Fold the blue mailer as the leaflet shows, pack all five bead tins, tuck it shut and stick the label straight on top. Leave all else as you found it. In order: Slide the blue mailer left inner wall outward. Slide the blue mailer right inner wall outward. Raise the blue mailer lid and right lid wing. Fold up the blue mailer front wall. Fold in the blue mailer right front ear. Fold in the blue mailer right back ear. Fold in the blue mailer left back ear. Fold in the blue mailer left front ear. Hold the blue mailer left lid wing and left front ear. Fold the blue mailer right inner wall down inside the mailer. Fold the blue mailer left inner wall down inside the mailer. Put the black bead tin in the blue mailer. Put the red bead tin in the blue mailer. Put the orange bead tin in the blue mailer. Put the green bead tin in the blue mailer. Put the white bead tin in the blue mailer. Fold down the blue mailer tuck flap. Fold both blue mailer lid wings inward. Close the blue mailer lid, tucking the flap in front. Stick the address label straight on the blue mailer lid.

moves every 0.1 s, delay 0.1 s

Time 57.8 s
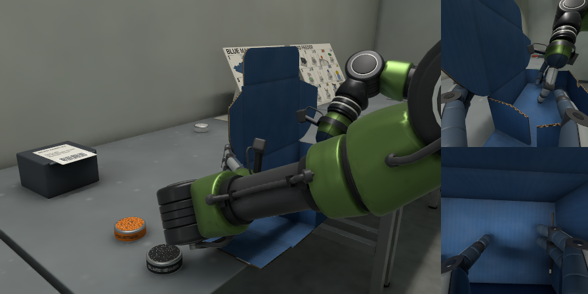C518 R550576430476595521553495585073t500452646i512543647m488543648e644521386 L521560406525498597596515475126t500576645i512427647m488426646e550512316

Rt500499500m500502500
R500500500 Li500501500
Rt500501500
Rt500501499 Lt500499501
Rt500502499m500501499 Li500499500
Rt500503499m500500499
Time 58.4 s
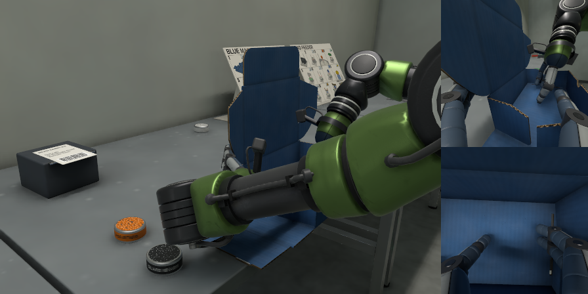C518 R549576430476595520553495585074t500453646i512543647m488545648e644521386 L521560406526498597596515475126t500577645i512427647m488426646e551512316

Rt500492500i500511500m500510499 L501504499t500498501
Rt500483500i500519500m500518500 L501506500
R501493500t500477500i500523500m500519500 L501507500t500498501
R502480500499499500500t500480500i500521500m500520500 Lt500498501
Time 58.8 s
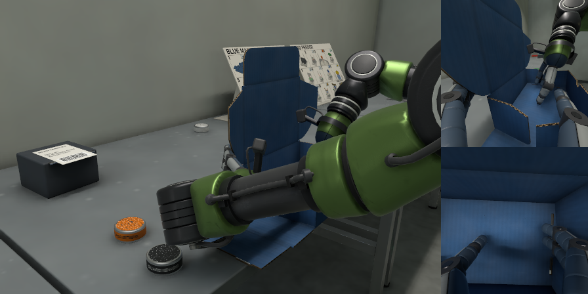C518 R549576430476595521553495585098t500442646i512556647m488557647e644521386 L521560406526498597596515475126t500576645i512425647m488426646e550512316

R502463500
R501448501t500494500i500506500m500510499 Lt500498501i500501501
R504442502502496501500i500502500 Li500501500
R511447505507490503500m500501500
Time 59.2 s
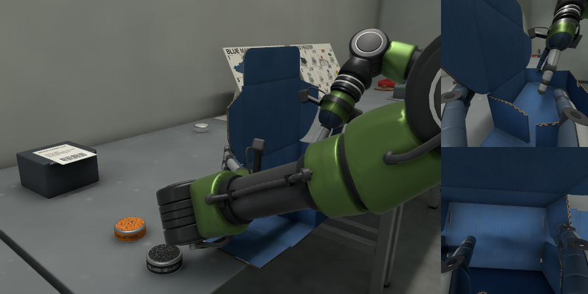C518 R550563430475595520552496585126t500425646i512574647m488574647e644521386 L521560406526499597596514475126t500575646i512425647m488426646e550511317

R520459508512483506500m500499500
R528472510517477508500 L502506500
R531481512520474510500 Lt500498500
R531487513522472511500
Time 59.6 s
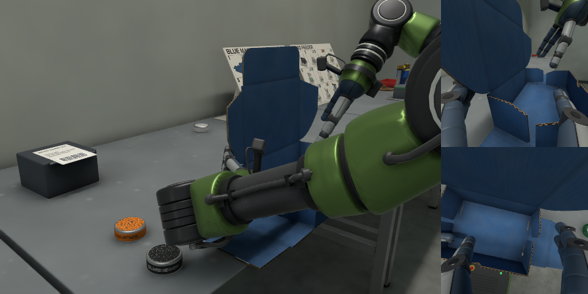C518 R557549433464589527535486593126t500425646i512574647m488574647e647522385 L521560406526499597596513475126t500575646i512426647m488426646e550511317

R529489513523471511500
R526491513523471511500
R524493513523471511500 Li500499500
R522494513522471511500 Lt500501500
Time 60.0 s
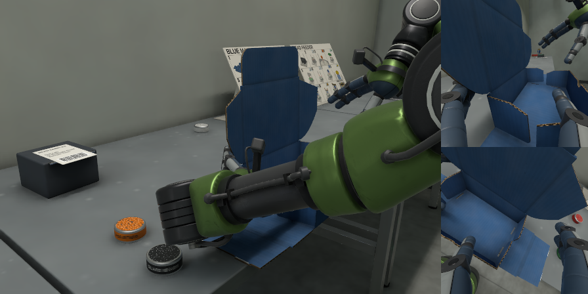C518 R566544438442574533506464593126t500425646i512574647m488574647e656523378 L521560406526499597596513475126t500573646i512426647m488426646e550511317

R520495513523471512500
R517497513523471512500 Lt500501499i500501500
R515499513523471512500 L502506499t500501500
R513500514523471511500
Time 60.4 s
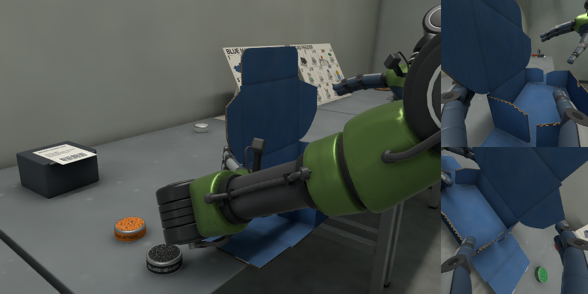C518 R572542442422556526483440578126t500425646i512574647m488574647e660523373 L521560406526499597596513475126t500574646i512425646m488426646e550511317

R511501514523471511500 Li500501501
R509502514523471511500
R506504513522471511500
R504505513522471511500
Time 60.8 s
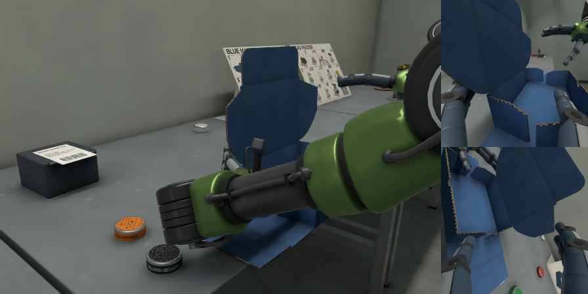C518 R576542447409540510470419551126t500425646i512574647m488574647e659523374 L521560406526499597596513475126t500576645i512425646m488426646e550511317

R501506513523471512500
R499508513523471512500 Li500502500
R497509513523471512500 Li500503500
R495511513523472511500
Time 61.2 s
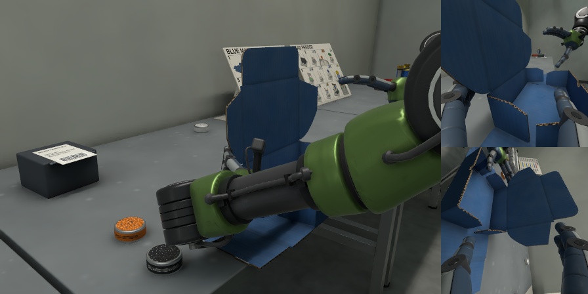C518 R576544450405527486471406517126t500425646i512574647m488574647e656523381 L521560406526499597596513475126t500576645i512426647m488426646e550511317

R493512513523472511500 Lt500499500
R491513512523472511500
R488514512523471511500 Li500500501
R485516512523471511500
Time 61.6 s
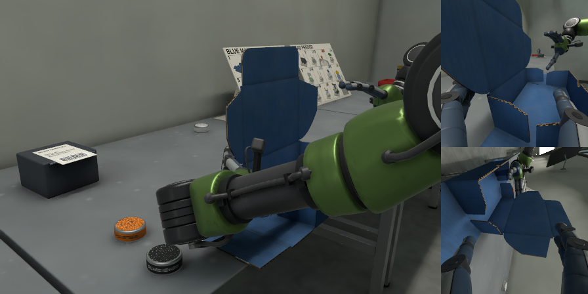C518 R574548454411521460485403483126t500425646i512574647m488574647e652521392 L521560406526499597596513475126t500575646i512428647m488426646e550511317

R483519511521473510500 Li500499500
R483524510516477507500
R486528509510484504500
R489530507503492500500
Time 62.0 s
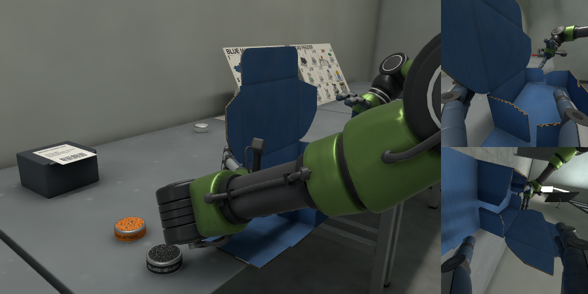C518 R568555458424523439505409460126t500425646i512574647m488574647e646518404 L521560406526500597596513475126t500575645i512426646m488426646e550511317

R492526507497499495500
R493516507491503490500
R493509507486505486500 Li500501501
R491505507482506484500t500491496
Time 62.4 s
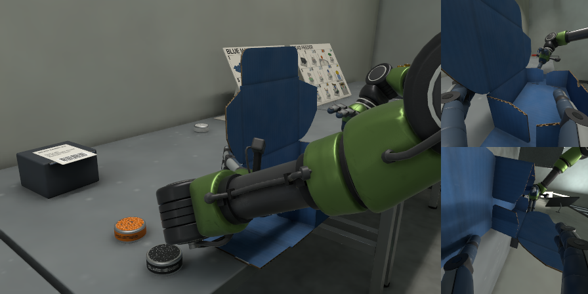C518 R566562461427524436502407463124t500433649i512574647m488574647e642514413 L521560406526499597596514475126t500574646i512426646m488426646e550511317

R490504507481506484500t500488495 Lt500501500
R490503507481506484500t500485494
R490504507481506484500t500483493 Li500502501
R490505508480506484500t500482492
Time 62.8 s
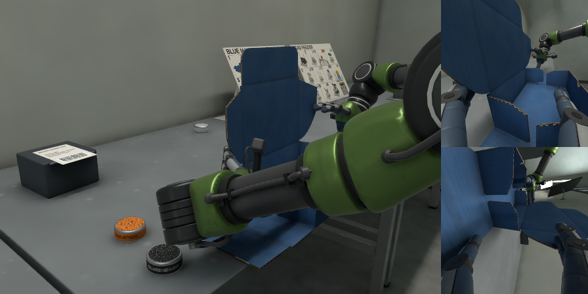C518 R562562464427524436483403483123t500434649i512574647m488574647e637509421 L521560406526499597596513475126t500576645i512425647m488426646e549511317

R491505507483505486500t500481491 Li500503501
R495506503488503490500t500479490
Rt500478490 Lt500499500
Rt500477489
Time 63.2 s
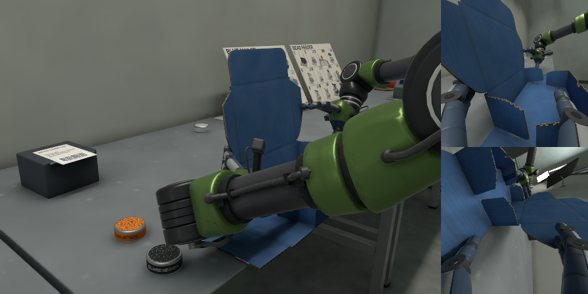C518 R560562467427524436469405500124t500433648i512574647m488574647e631500431 L521560406526499597596513475126t500576645i512425647m488426646e549511317

R501506497t500476489
R501506497499501499500t500475488 Li500503500
Rt500473487
Rt500473486
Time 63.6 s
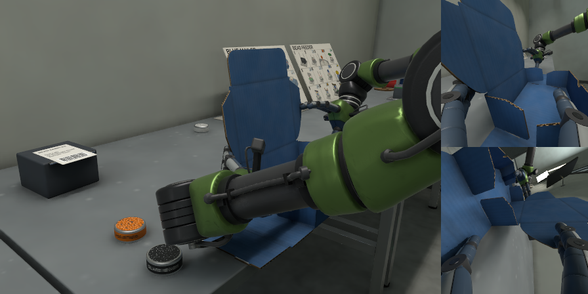C518 R559561467427524436469405500125t500431648i512574647m488573647e630499432 L521560406526499597596513475126t500575645i512427646m488426646e549511317

Rt500472485
R504506496501500501500t500494495i500492500m500493500 Li500501501
R510502494506499506500t500504497i500488500m500489500 L502506499
R516496492512498512500t500505497i500490499m500489499
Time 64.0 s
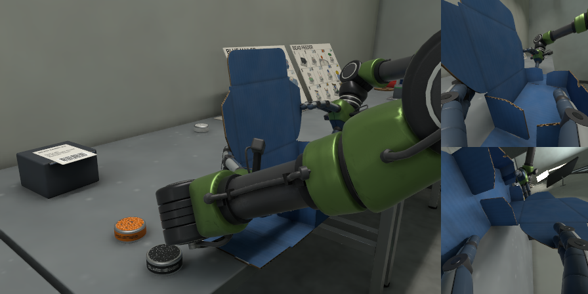C518 R560561467427524436470405499119t500433648i512569648m488570647e631500432 L521560406526499597596513475126t500575645i512426646m488426646e549511317

R519489492515497515500t500507498i500490499m500490499
R522486491515497516500t500511500i500490500m500489500
R528490489511497513500t500512500i500488500m500488500
R537495485506497509500t500512500i500488500m500487500
